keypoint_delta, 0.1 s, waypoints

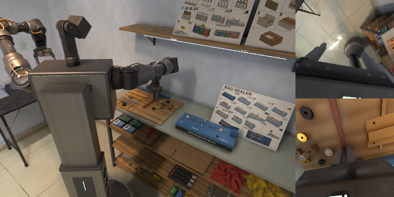R 59 824 1371, 0 100 0, -78 0 63, 13. L -755 506 1330, 0 100 0, 100 0 3, 110. Base. Camera 864, 0 52 86, 100 1 0

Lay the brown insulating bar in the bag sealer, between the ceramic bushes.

R520468477494500500504500498 L500500499 B500500500
